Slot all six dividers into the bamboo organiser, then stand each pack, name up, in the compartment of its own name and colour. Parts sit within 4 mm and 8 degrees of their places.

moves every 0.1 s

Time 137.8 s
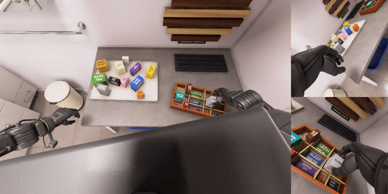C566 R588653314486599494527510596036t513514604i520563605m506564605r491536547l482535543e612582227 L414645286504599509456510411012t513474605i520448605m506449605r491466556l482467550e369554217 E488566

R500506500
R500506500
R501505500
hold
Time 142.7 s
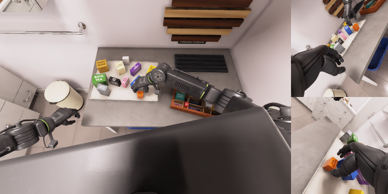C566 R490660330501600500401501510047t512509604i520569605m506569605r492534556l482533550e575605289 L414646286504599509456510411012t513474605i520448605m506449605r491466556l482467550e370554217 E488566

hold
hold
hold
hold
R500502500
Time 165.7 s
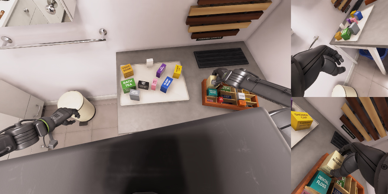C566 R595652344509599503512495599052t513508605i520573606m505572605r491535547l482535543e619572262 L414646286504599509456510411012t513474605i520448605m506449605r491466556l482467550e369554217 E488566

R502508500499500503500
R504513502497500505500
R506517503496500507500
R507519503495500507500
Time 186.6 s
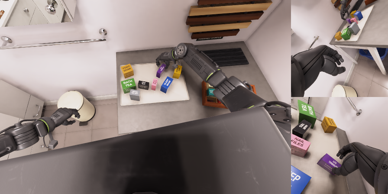C566 R523660374500600500416500554035t512516604i520563605m506563605r492534556l482533550e574599297 L414646286504599509456510411012t513474605i520448605m506449605r491466556l482467550e369554217 E488566

R501502499
hold
hold
hold
R501502499
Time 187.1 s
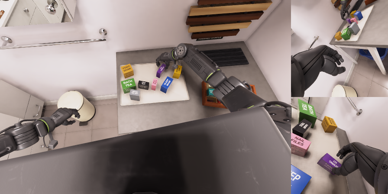C566 R523661374500600500416500554035t512516604i520563605m506563605r492534556l482533550e574600297 L414646286504599509456510411012t513474605i520448605m506449605r491466556l482467550e369554217 E488566

R501505499
R501510499
R501513499
R501513499
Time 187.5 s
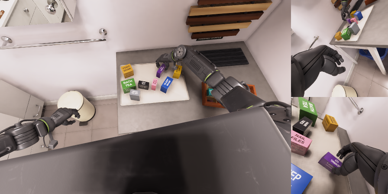C566 R523664374500600500416500554035t512516604i520563605m506563605r492534556l482533550e572600298 L414646286504599509456510411012t513474605i520448605m506449605r491466556l482467550e369554217 E488566

R501511500
hold
hold
hold
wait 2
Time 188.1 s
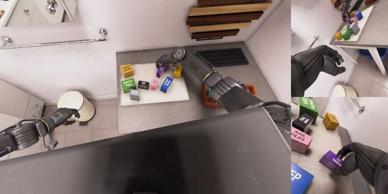C566 R523666374500600500416500554035t512516604i520563605m506563605r492534556l482533550e571601298 L414646286504599509456510411012t513474605i520448605m506449605r491466556l482467550e369554217 E488566

R501500499t501505500i500495500m500495500
hold
Ri500495500m500495500
R500500499t500504500i500495500m500495500
Rt500504500i500495500m500495500
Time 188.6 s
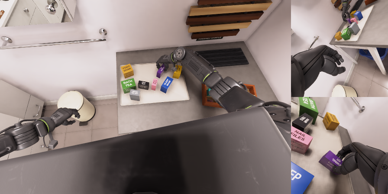C566 R523666374500600500416500554024t513520605i520557605m506557605r492534556l482533550e571601298 L414646286504599509456510411012t513474605i520448605m506449605r491466556l482467550e369554217 E488566

Rt500499500i500499500m500499500
R501500499t500505499i500499499m500499499r500500499
Rt501510498i499497499m499497498r500500498l500500498
Rt501513497i499495499m499495498r500500497l501500498
R501498499
R501493499t501512497i500494498m500494498r500500498l501501498
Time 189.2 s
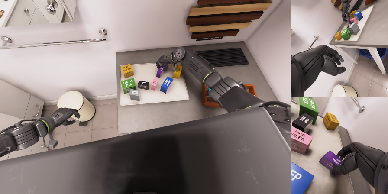C566 R523666374500600500416500554022t513522604i520557605m505557605r492534553l482533548e571601298 L414646286504599509456510411012t513474605i520448605m506449605r491466556l482467550e369554217 E488566

R501484499r500500498
R501471499r500500498l500500498
R502458498i499494499r500500498l500500498
R509449493500503500500
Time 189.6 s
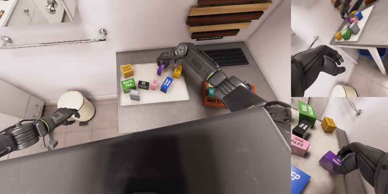C566 R524657374500600500416500554022t513522604i520557605m505557605r492534550l482533545e574599297 L414646286504599509456510411012t513474605i520448605m506449605r491466556l482467550e369554217 E488566

R519446487500506501500r500500498l500500498
R535453478501512501500
R549463469502517502500
R560476462502521502500r500501499l500501499
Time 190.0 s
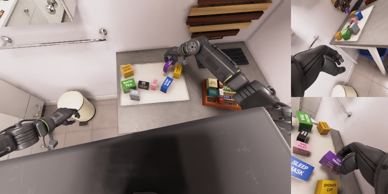C566 R534643367499600502423498564022t513522604i520556605m505557605r492534549l482533544e589596291 L414646286504599509456510411012t513474605i520448605m506449605r491466556l482467550e369554216 E488566

R567487457502523502500
R570495455502524502500
R572499454503524501500
R571499455503524501500r500501499l500501499
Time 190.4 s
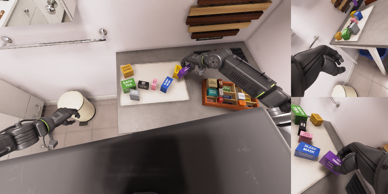C566 R556641354498600505443495582022t513522604i520556605m505557605r492535548l482534543e607588273 L414646286504599509456510411012t513474605i520448605m506449605r491466556l482467550e369554217 E488566

R571499455503524500500
R569499455503524500500
R568499455503524500500e520470439
R569499455503524500500
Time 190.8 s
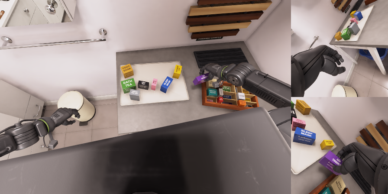C566 R577641341499600509466491594022t513522604i520556605m505556605r492535547l482535542e619574256 L414646286504599509456510411012t513474605i520448605m506449605r491466556l482467550e369555217 E488566

R572499454503525499500
R575499454503526498500e486511421
R576500453503526498500e473523421
R573502455503525498500e463532427
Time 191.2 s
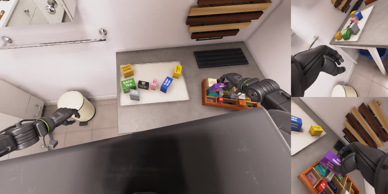C566 R596641330501599512488488599022t513522604i520556605m505557605r492535547l482535542e617576233 L414646286504599509456510411012t513474605i520448605m506449605r491466556l482467550e369555217 E488566

R567506457503523498500e457536439
R554515464502519498500e462532458
R541523472501515498500e471525475
R525526482
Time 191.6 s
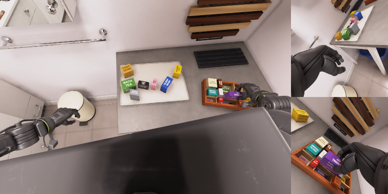C566 R616645318506599514511485598022t513522604i520556605m505556605r492535547l482535542e606585218 L414646286504599510456510411012t513474605i520448605m506449605r491466556l482467550e369555217 E488566

R514523491500505499500
R505515496
R502508498
hold
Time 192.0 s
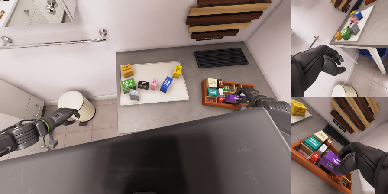C566 R618650316507599514514485598022t513522604i520556605m505556605r492535547l482535542e603588217 L414646286504599509456510411012t513474605i520448605m506449605r491466556l482467550e369555217 E488566

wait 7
R499500500
hold
hold
hold
R501502501500499501500
R501505501501499501500
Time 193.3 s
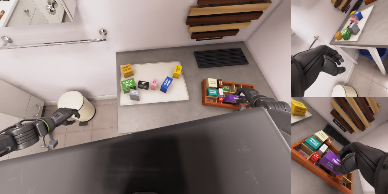C566 R618650316507599514514485598022t513522604i520556605m505556605r492535547l482535542e603588217 L414646286504599510456510411012t513474605i520448605m506449605r491466556l482467550e369555217 E488566

R501509501
R501513500500499501500
R500513500
R500511500
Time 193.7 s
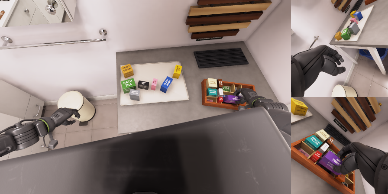C566 R618654317506599514513485598022t513522604i520556605m505556605r492535547l482535542e604588219 L414646286504599510456510411012t513474605i520448605m506449605r491466556l482467550e369555217 E488566

R499507499
R499504499
R498502498
R497501497
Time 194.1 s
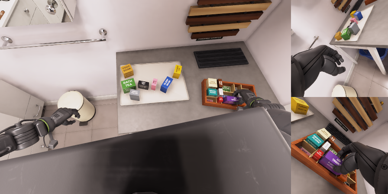C566 R618655317505599514513485598022t513522604i520556605m505556605r492535547l482535542e603589219 L414646286504599509456510411012t513474605i520448605m506449605r491466556l482467550e369555217 E488566

R497502497
R498504498
R500507501498500501500
R502510503495500503500
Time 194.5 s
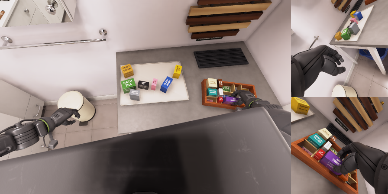C566 R617657316505599514513485598022t513522604i520556605m505556605r492535547l482535542e603590219 L414646286504599510456510411012t513474605i520448605m506449605r491466556l482467550e369555217 E488566

R504513505492500504500
R505516506490500505500
R504517506491500505500
R503515505492501504500
